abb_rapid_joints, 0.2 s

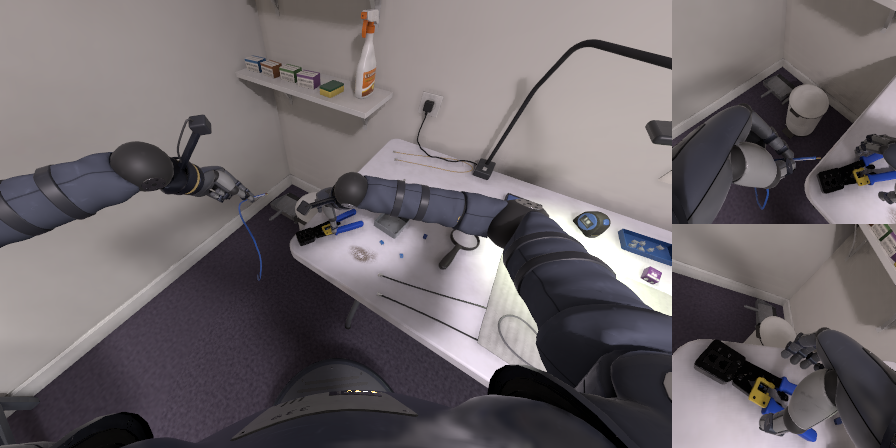R joints 66 28 -80 102 39 -70 57, 554 -24 806, -1 0 -100, 94 34 -1, 75, tips 15 2 125, 21 92 125, 4 92 125, -12 92 122, -28 92 108. L joints 89 61 -90 118 66 -58 102, 536 165 934, 2 -61 -79, -90 -36 25, 0, tips 14 -41 124, 17 -53 126, 7 -45 62, -10 -43 56, -22 -42 51. Torso joints 616. Base. Head -6 52. Camera 125 -7 1320, 62 -6 -78, -10 -100 0
T_ROB_R: MoveAbsJ [65.8,27.9,-80.1,101.8,39.0,-70.4,56.8], vmax, fine, tool0;
T_ROB_R: g_MoveTo 74.8;
T_ROB_R: Set_thumb [14.5,2.1,124.8];
T_ROB_R: Set_index [21.0,91.7,125.3];
T_ROB_R: Set_middle [3.6,92.1,125.3];
T_ROB_R: Set_ring [-12.4,92.3,121.7];
T_ROB_R: Set_little [-27.5,92.1,108.2];
T_ROB_L: MoveAbsJ [88.5,61.2,-89.9,118.3,66.4,-57.7,101.7], vmax, fine, tool0;
T_ROB_L: g_MoveTo 0.0;
T_ROB_L: Set_thumb [13.8,-40.9,124.2];
T_ROB_L: Set_index [16.6,-52.9,125.6];
T_ROB_L: Set_middle [6.5,-45.5,62.4];
T_ROB_L: Set_ring [-10.2,-43.0,56.2];
T_ROB_L: Set_little [-22.2,-42.0,50.9];
Set_torso [615.6];
Set_base [0.0,0.0,0.0];
Set_head [-5.6,51.7];

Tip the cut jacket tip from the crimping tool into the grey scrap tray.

T_ROB_R: g_MoveTo 74.5;
T_ROB_R: Set_thumb [14.5,2.1,123.9];
T_ROB_R: Set_index [21.0,91.6,125.2];
T_ROB_R: Set_middle [3.7,92.2,125.3];
T_ROB_R: Set_ring [-12.3,92.8,121.6];
T_ROB_R: Set_little [-27.6,93.2,108.1];
T_ROB_L: Set_thumb [16.5,-51.9,120.3];
T_ROB_L: Set_index [18.1,-41.7,121.3];
T_ROB_L: Set_middle [6.5,-45.5,62.3];
T_ROB_L: Set_ring [-10.3,-43.2,56.0];
T_ROB_L: Set_little [-21.9,-42.0,50.8];
Set_base [0.1,0.0,0.0];
